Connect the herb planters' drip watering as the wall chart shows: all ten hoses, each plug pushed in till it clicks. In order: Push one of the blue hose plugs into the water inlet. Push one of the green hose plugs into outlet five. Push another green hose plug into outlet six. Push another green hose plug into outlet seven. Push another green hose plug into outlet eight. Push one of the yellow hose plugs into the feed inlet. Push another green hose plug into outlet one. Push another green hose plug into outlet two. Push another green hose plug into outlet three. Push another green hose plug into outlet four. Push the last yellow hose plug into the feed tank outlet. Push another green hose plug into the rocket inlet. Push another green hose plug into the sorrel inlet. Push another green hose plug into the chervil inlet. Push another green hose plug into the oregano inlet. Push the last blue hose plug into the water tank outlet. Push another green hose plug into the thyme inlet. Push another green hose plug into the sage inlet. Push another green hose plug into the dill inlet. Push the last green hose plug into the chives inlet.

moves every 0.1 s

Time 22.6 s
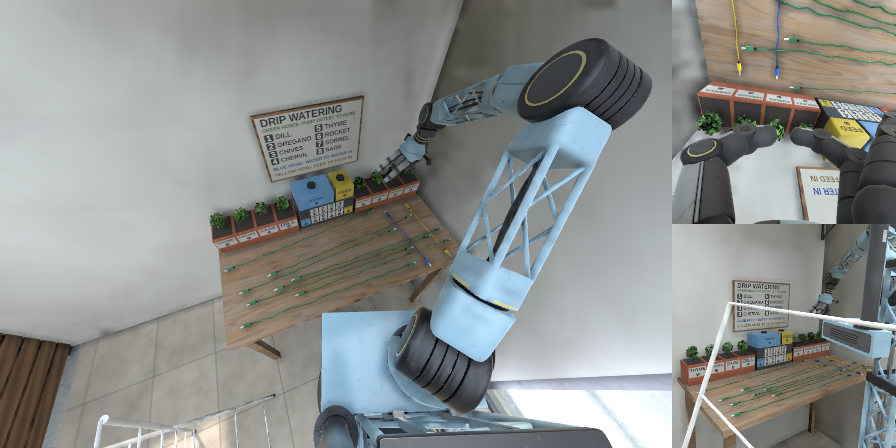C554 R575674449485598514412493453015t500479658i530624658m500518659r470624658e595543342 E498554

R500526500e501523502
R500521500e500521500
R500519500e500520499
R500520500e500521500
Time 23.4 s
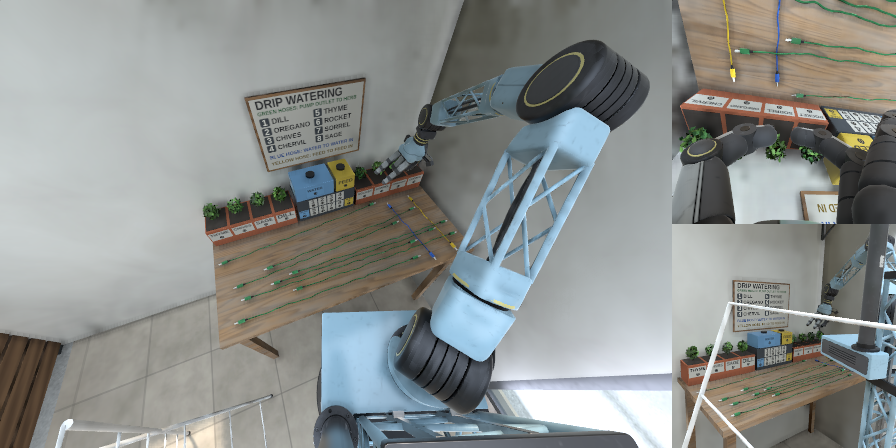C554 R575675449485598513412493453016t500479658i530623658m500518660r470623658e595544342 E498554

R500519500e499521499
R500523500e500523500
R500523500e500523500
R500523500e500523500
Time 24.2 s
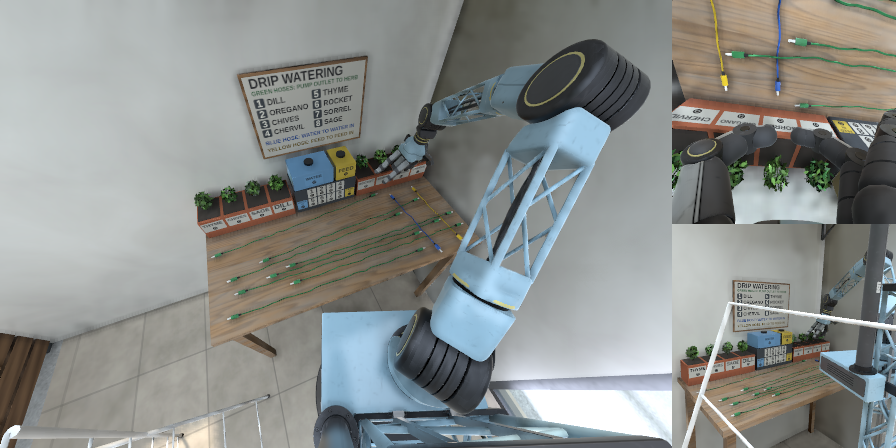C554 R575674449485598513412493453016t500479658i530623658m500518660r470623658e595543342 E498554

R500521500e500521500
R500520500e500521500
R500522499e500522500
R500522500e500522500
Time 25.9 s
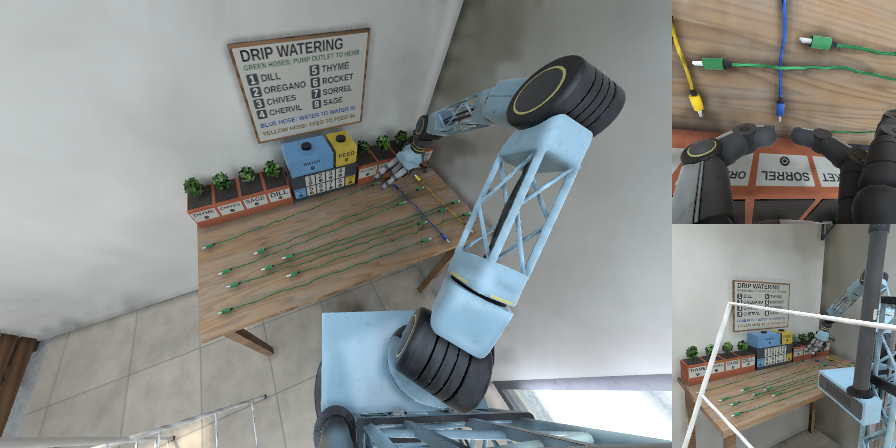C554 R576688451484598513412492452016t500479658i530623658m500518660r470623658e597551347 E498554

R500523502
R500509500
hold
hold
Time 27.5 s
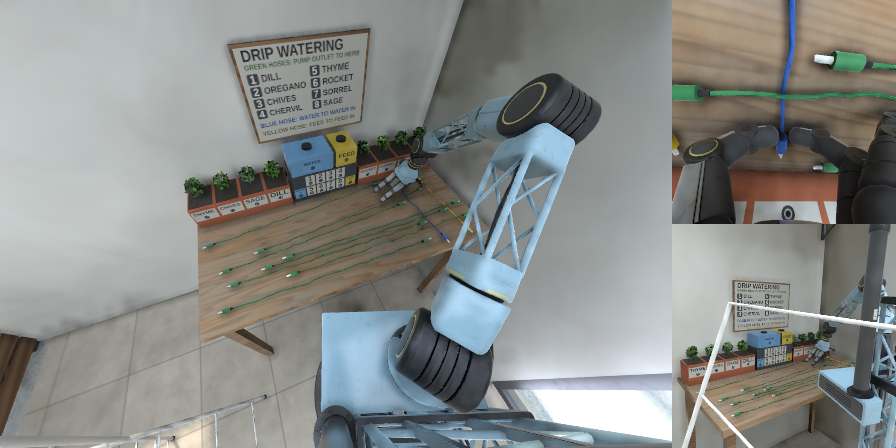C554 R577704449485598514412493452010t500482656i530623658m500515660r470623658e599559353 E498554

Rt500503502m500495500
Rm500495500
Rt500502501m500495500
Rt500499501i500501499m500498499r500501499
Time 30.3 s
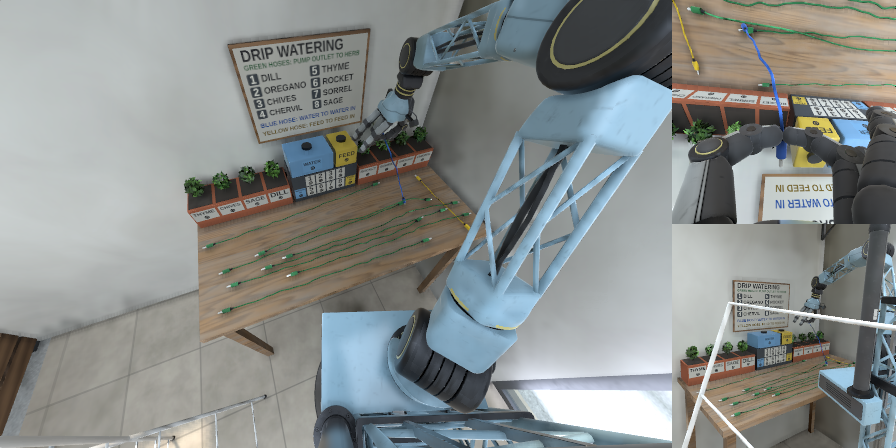C554 R542624438485598515409493459000t500486658i530609669m500508660r470610668e575521321 E498554

R440474480499502500500i500496502r500496503
R438481479499503500500t500507496i500496502m500489493r500495503
R436487478499503500500i500496502r500496502
R435493477500502500500t500508496i500496502m500488493r500496502
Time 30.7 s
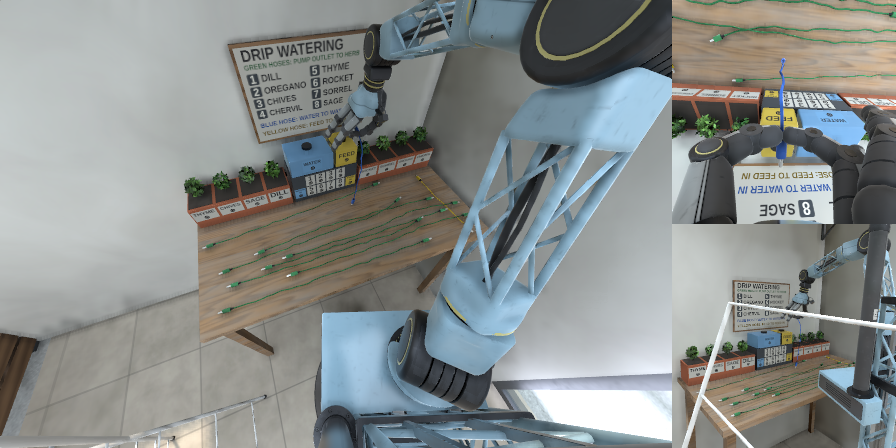C554 R517617430486598515408493462000t500486658i530604671m500508660r470604671e564516315 E498554

R435495477500502500500i500496503m500487492r500496502
R436496477500502501500t500509495i500496503m500486491r500496502
R436496477499503501500i500495503m500485491r500495502
R436497477t500510494r500495502
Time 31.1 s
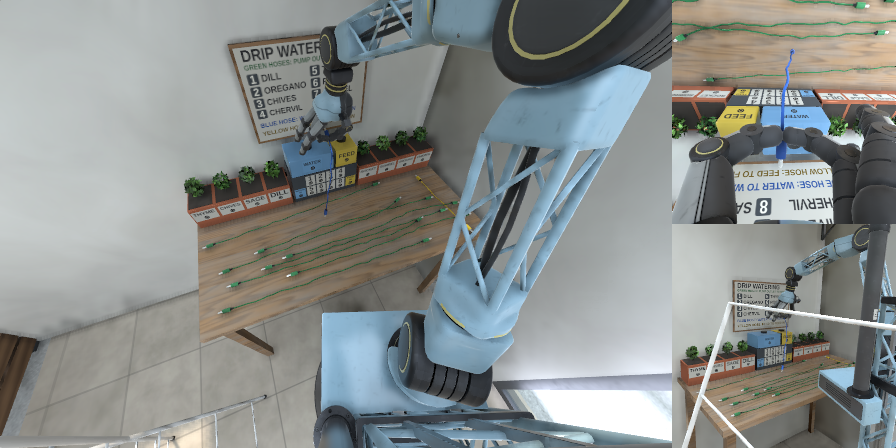C554 R490616420487598515406493466000t500487658i530599674m500508660r470599674e554514312 E498554

R435497476500502500500
R435498476500503500500i500497501m500484490r500497502
R435498476500503501500
R436499476500502501500
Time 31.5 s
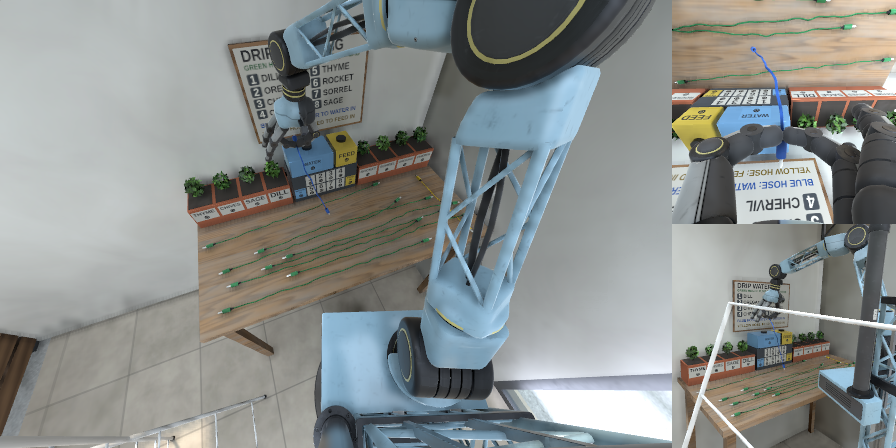C554 R463615411488598516405493470000t500487658i530596676m500508660r470596676e544514313 E498554

R436499475500502500500i500498501r500498501
R436499475500502500500
R436499475500502501500
R436500475500502501500
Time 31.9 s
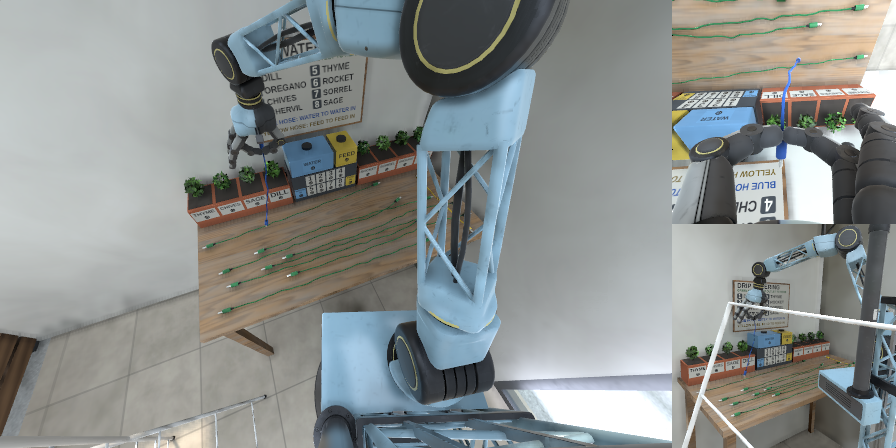C554 R437615401488598516404493473000t500487658i530594676m500508660r470595676e532517317 E498554

R436499474500502501500
R436500475
R437500476500501501500
R443503476500501501500
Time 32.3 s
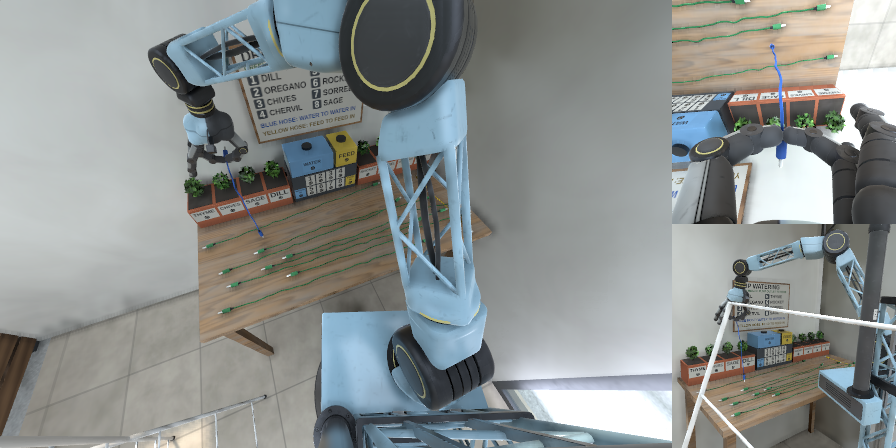C554 R410615391488598516403493475000t500487658i530594676m500508660r470595676e518522321 E498554

R453508478
R474518482
R499530487
R523541491t500509495m500486491
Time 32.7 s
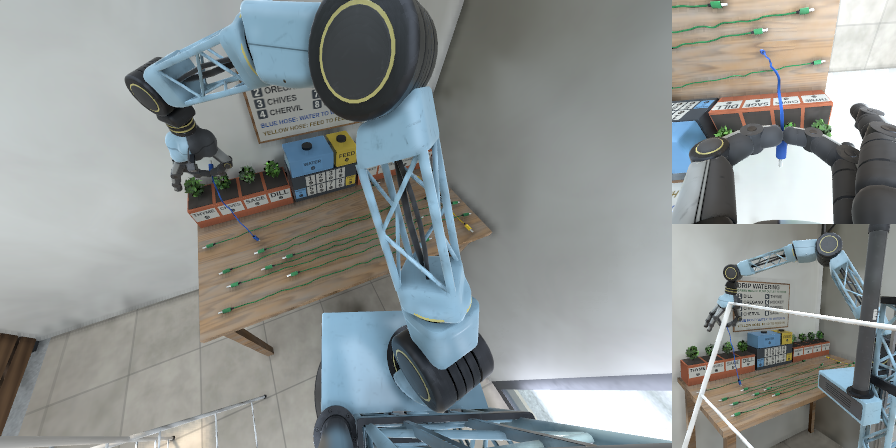C554 R402624384488598517403493475000t500487658i530594676m500508660r470595676e510525322 E498554

R540546495499498500500t500509494m500484490
R548548498498497500500
R550549500497496500500
R549548504497496501500
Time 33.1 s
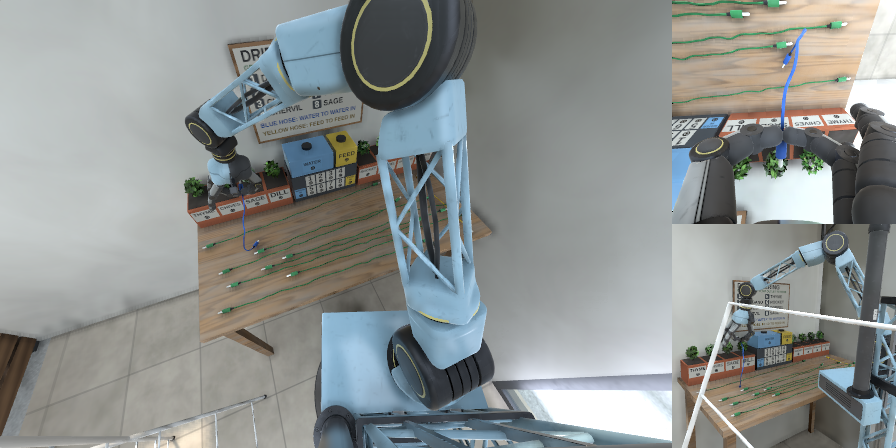C554 R421644383488598514405492471000t500487658i530594676m500508660r470595676e518523322 E498554

R547548511497495500500
R544549518497495500500
R541550525497495500500
R540549529497496500500e517522536
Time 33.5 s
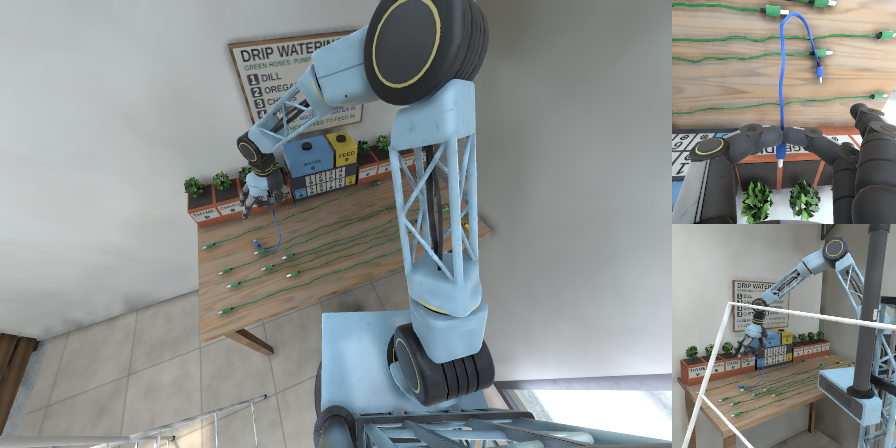C554 R439664391486599509407490465000t500487658i530594676m500508660r470595676e526526331 E498554

R539548531497497500500e517525537
R538548531498497500500e516525535
R538547531e514525532
R537545530e513525529
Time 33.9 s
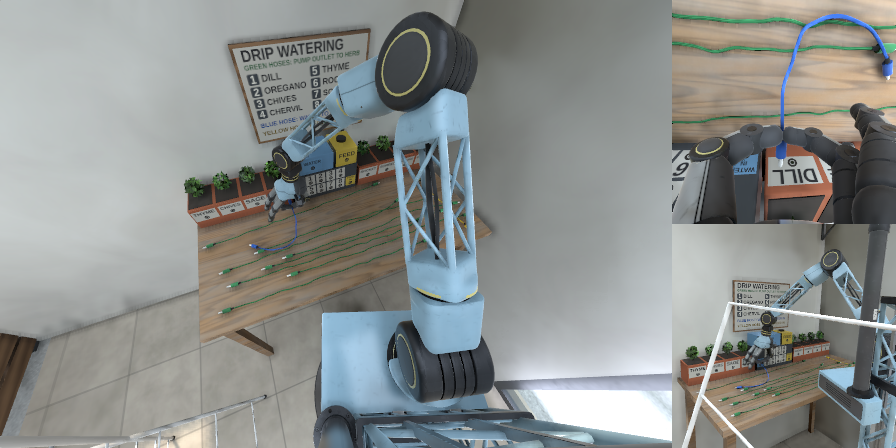C554 R455684403486599505408489462000t500487658i530594676m500508660r470595676e533537346 E498554

R535542528e513524526
R529533523e510520520
R520522516e507514513
R511511509e503507507
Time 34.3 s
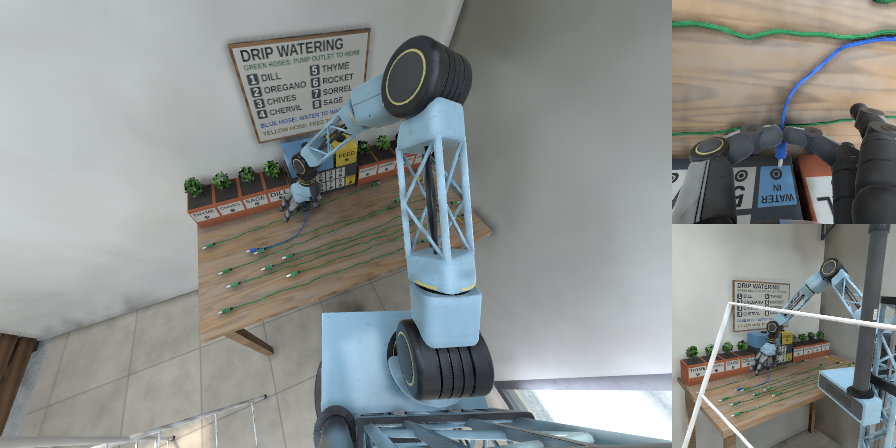C554 R465697412486599505408489462000t500487658i530594676m500508660r470595676e538545355 E498554

Rt500507496m500489493e500502502
Rt500504497i500499500m500492495r500499500
hold
R500500500
R500500501i500501500r500501500
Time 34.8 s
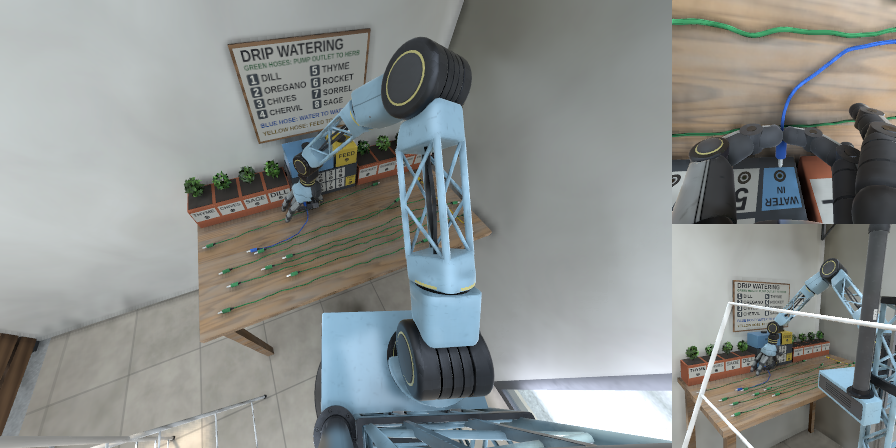C554 R466697412486599506408489462000t500486658i530593677m500508660r470593676e538546355 E498554

R499500503
R498500505499499499500
R497501506
R497501506499499500500
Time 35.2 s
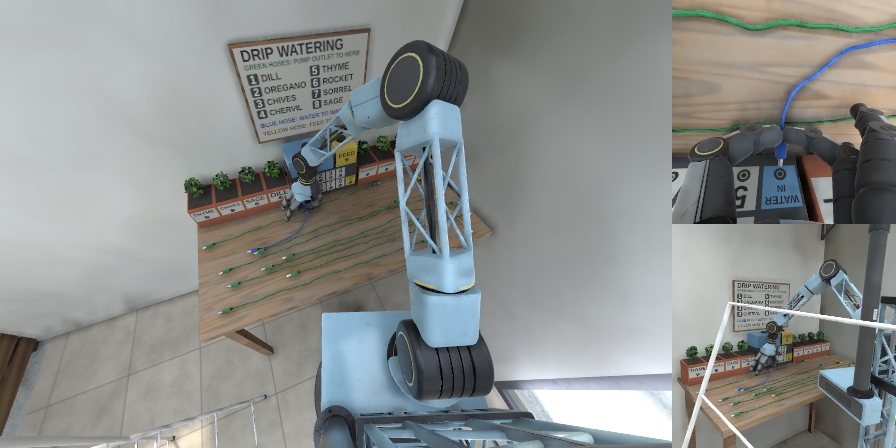C554 R465697414487599505408490461000t500486658i530594676m500508660r470595676e537548357 E498554

R498501505499499500500
R498500505499499500500
R497500506499499500500
R498500505499499500500
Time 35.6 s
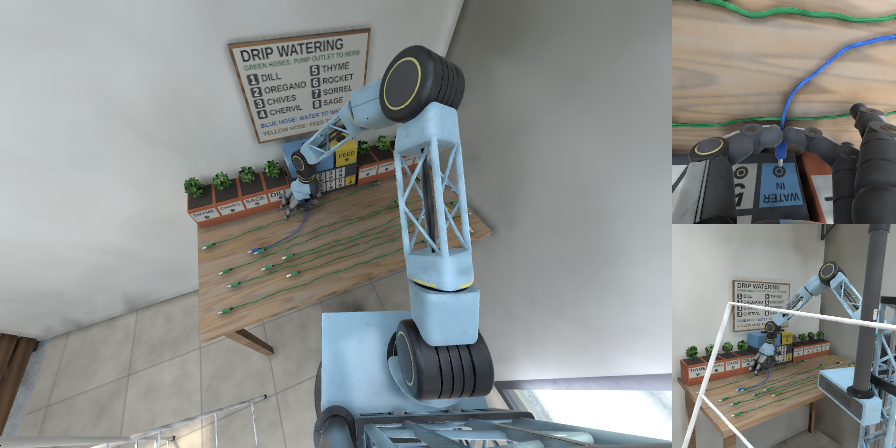C554 R464698416487599503409489460000t500486658i530594676m500508660r470595676e538550359 E498554

R498500506499499500500
R498500505
R498500505
R498500505
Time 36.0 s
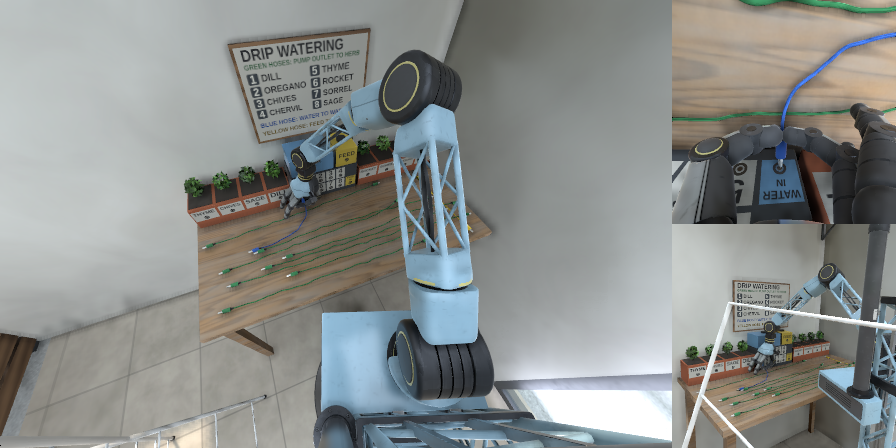C554 R463698418487599502409489459000t500486658i530594676m500508660r470595676e538552360 E498554

R498499505
R498497504501499500500
R499495502502499501500
R498493503503499501500t500506497m500491495
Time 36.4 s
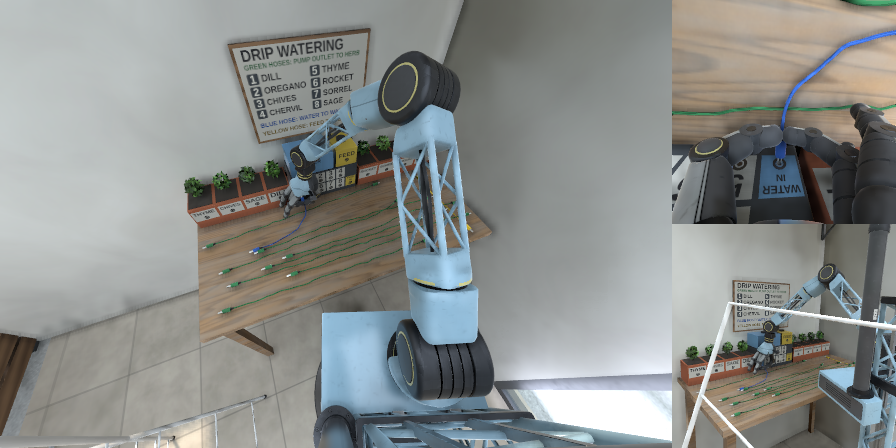C554 R463697419487599503410489459000t500486658i530594676m500508660r470595676e538552360 E498554

R498493503503499501500m500490494
R498493504504498502500t500508496m500488493
R498495505504498502500t500509495m500487492
R498496506504499502500t500510494m500485491
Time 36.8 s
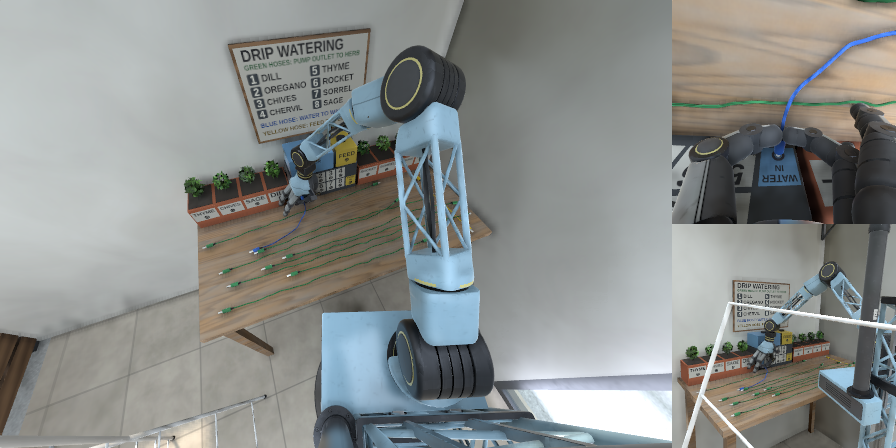C554 R462695421485599507411489456000t500486659i530594676m500508660r470595676e538550359 E498554

R497498506503499502500t500511493m500484490
R497497507
R497497509
R496497510
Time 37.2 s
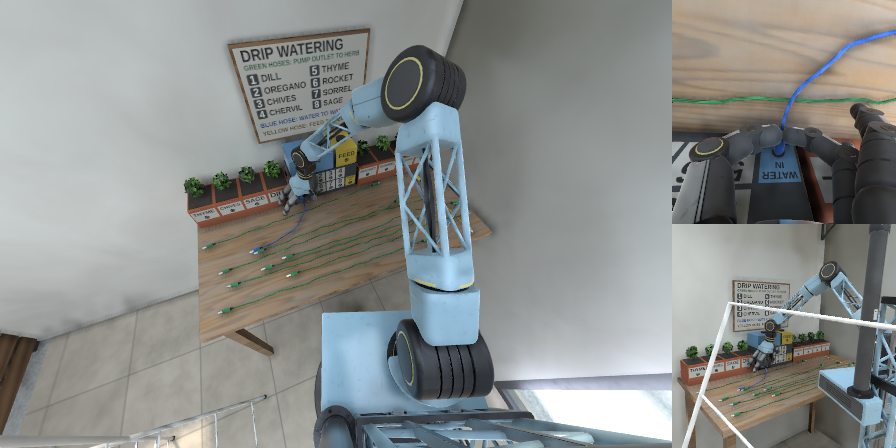C554 R462695422483598509411489456000t500486659i530594676m500508660r470595676e538550359 E498554

R495497511
R496498509
hold
hold
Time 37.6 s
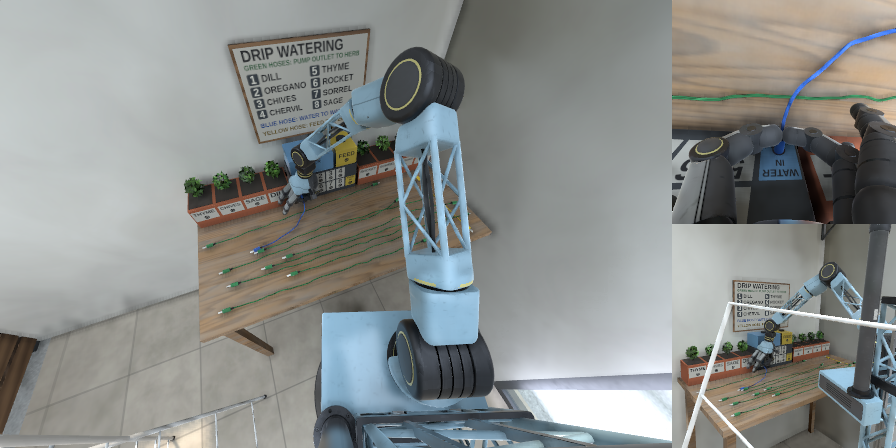C554 R461695423484598508411489456000t500486659i530594676m500508660r470595676e538550359 E498554

R498498506t500510493i500502499m500486491r500502499
R499499502t500504496i500513493m500495495r500513493
R500499499t500497499i500524485m500506499r500524485
R502499495501499500500t500493500i500522486m500511500r500522486
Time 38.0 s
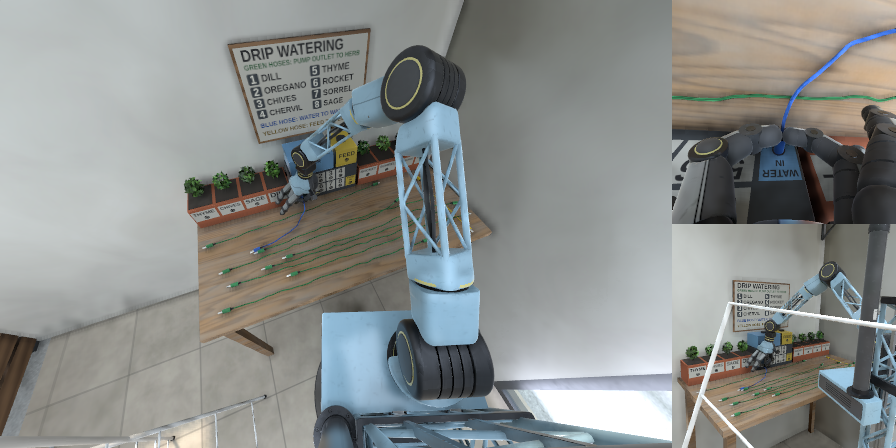C554 R462695422483598509411489456002t500485658i530611667m500510659r470611667e538550358 E498554

R503498493t500493500i500516489m500512501r500516489
R505497489t500495500i500509493m500507501r500509493
R513491481500503500500i500506495r500506495
R525484471500507500500t500500499
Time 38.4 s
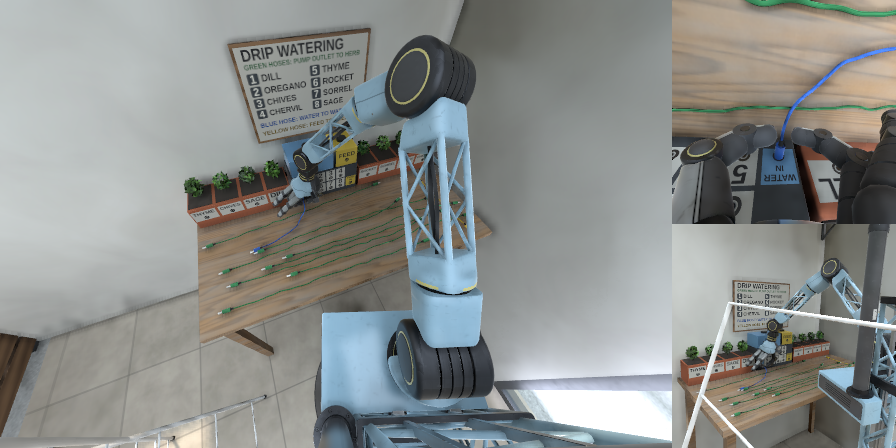C554 R465692415483598510410489458016t500479658i530623658m500519660r470623658e539545355 E498554

R541479469501515500500
R554479473500523499500
R561483483500528499500
R563486494500530499500
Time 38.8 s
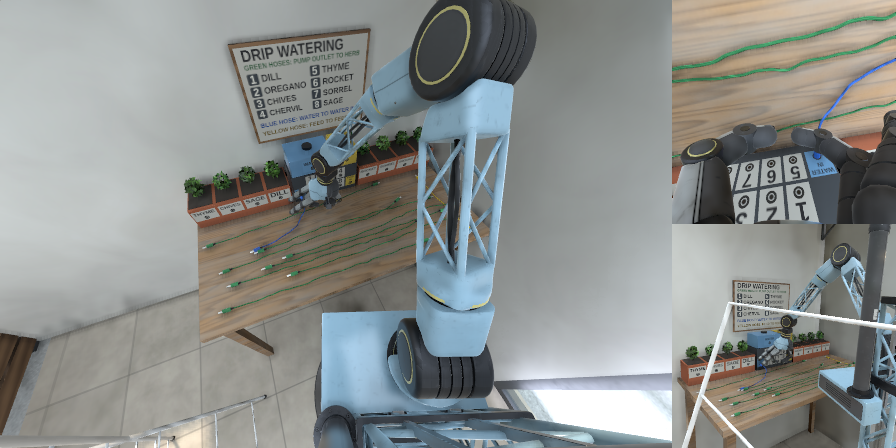C554 R487684407488598517401490489016t500479657i530624657m500519660r470624657e543530339 E498554

R562491503500530499500
R559494508499530499500
R557497511499530499500
R556499514500531498500
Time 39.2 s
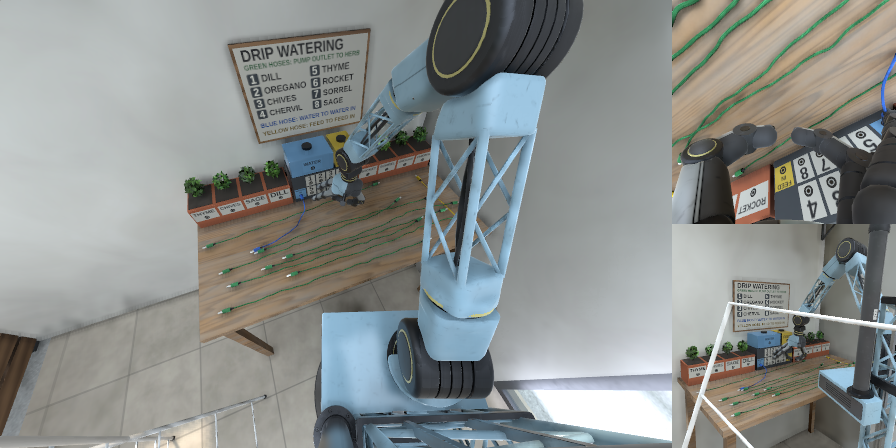C554 R512682410496598520406490532016t500479657i530624657m500519660r470624657e545524331 E498554

R556501517500531498500
R555502519500530498500
R558505522500530498500
R558507524500530498500
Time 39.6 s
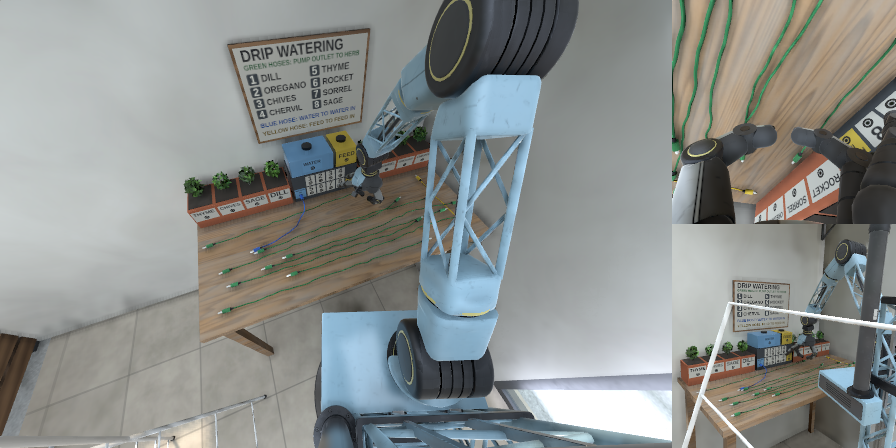C554 R535683418506598519428491569016t500479657i530624657m500519660r470624657e545525332 E498554

R559512526500529498500
R559516528500527498500
R549518524500519499500
R535516518500511499500
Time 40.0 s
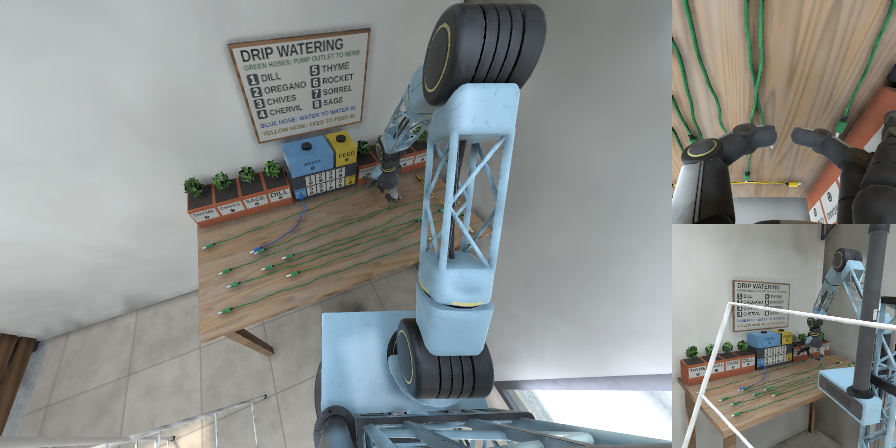C554 R557690427513598515454493589016t500479657i530624657m500519660r470624657e548532341 E498554

R518510509
R506504504501501499500
hold
hold
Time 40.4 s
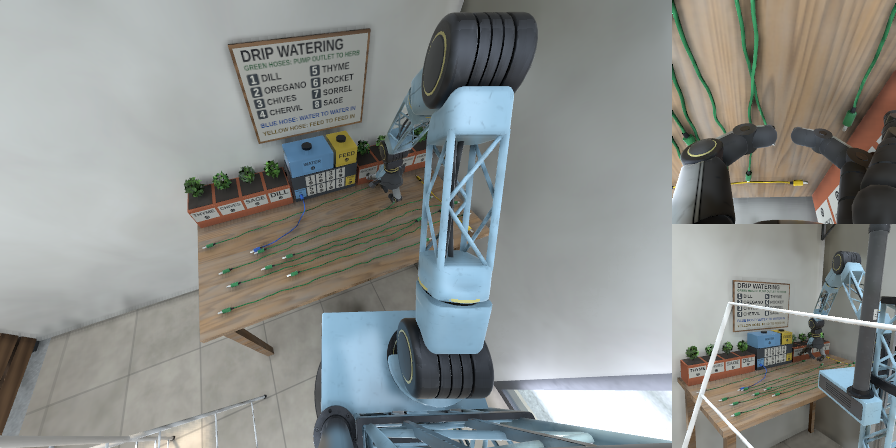C554 R560691429514598515456493590016t500479657i530624657m500519660r470624657e549534345 E498554

R499500500500500500500t500498500m500502500
Rt500494500m500505500
R499500501t500491500m500508500
R499500501t500489501m500510500
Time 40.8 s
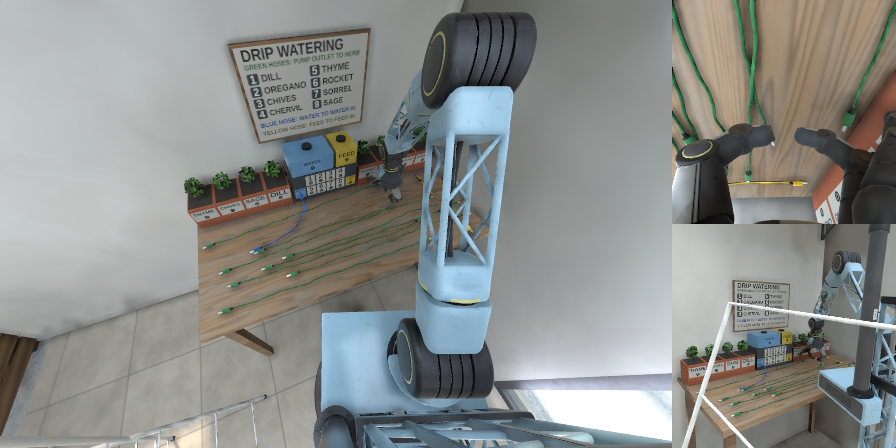C554 R560691429514598515456493590028t500473657i530624657m500525660r470624657e548535345 E498554

R498500501t500488500m500512500
Rt500488505m500512505
R499500501t500488511m500512511
Rt500489515m500512515
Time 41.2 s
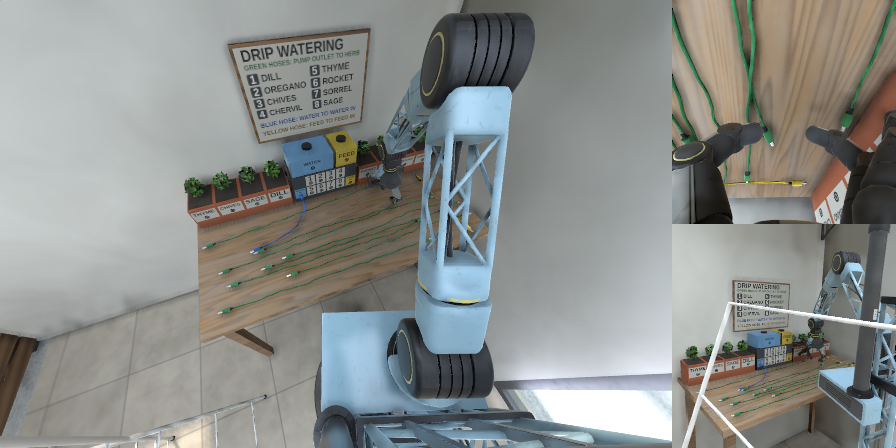C554 R559691430514598515456493590057t500459665i530624657m500540668r470624657e548535345 E498554

R499501501t500489513m500508511
R499500501t500490508m500510507
R499500501t500489504m500510503
R499500501t500489501m500512502
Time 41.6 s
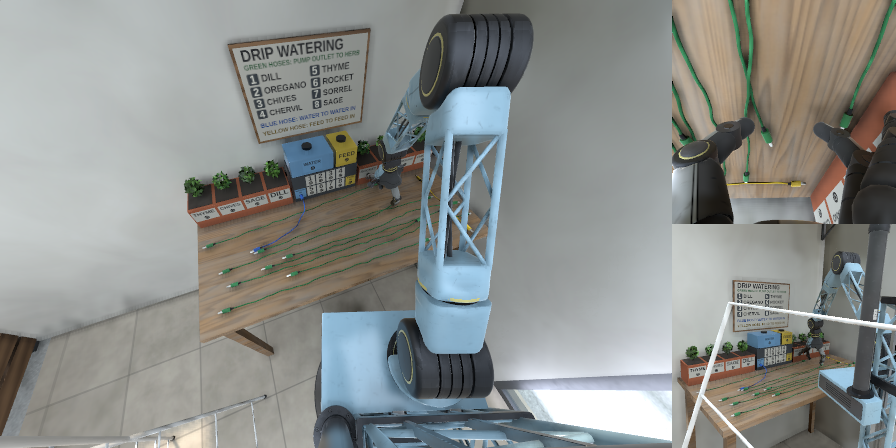C554 R559692430514598515456493590083t500446676i530624657m500553678r470624657e548535345 E498554

R498500501t500489500m500512501
Rt500488499m500512500
R499500501t500488500m500511500
R499500501t500487500m500511500
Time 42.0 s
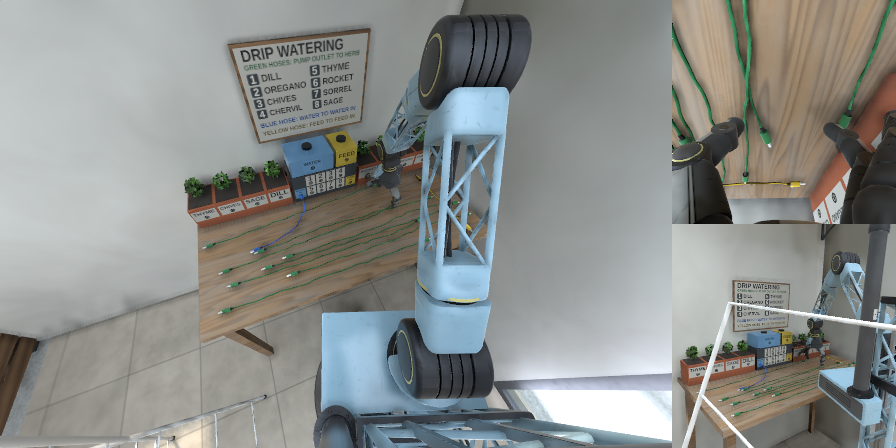C554 R559692431514598515456493590111t500432676i530624657m500567678r470624657e548535345 E498554

Rt500486500m500511500
R499500501t500489500m500511500
R499500501t500488500m500512500
R499500501t500491500
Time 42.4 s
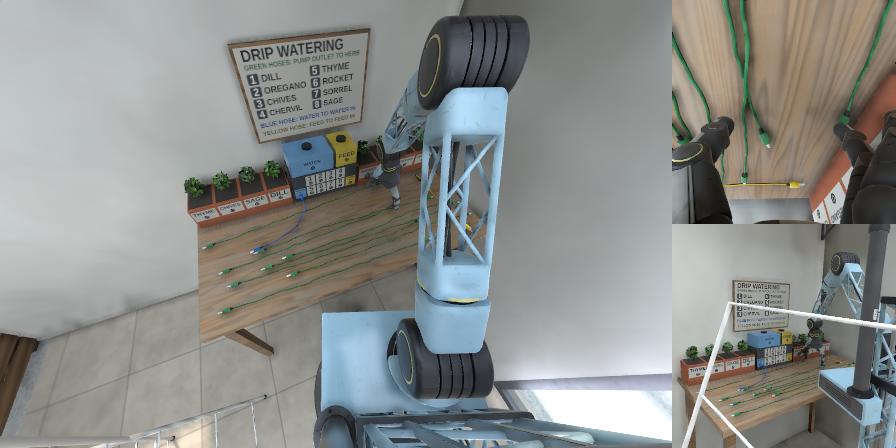C554 R558692431514598515456493590140t500418676i530624657m500582678r470624657e547535346 E498554

R499500501t500493500
R499500501
R499500502
R498500502
